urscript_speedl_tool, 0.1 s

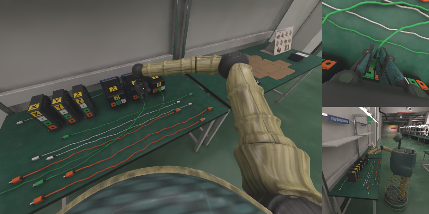R -129 592 634, 0 100 1, -89 0 -46, 15. Base. Head -8 47. Camera 678, 0 73 68, 100 0 0

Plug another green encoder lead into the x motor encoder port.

speedl(in_tool([-0.036, 0.000, 0.040, 0.00, 0.00, 0.00]), a=5)
rq_move(255)
set_base([0.000, 0.000, 0.00])
set_head([0.00, 0.00])
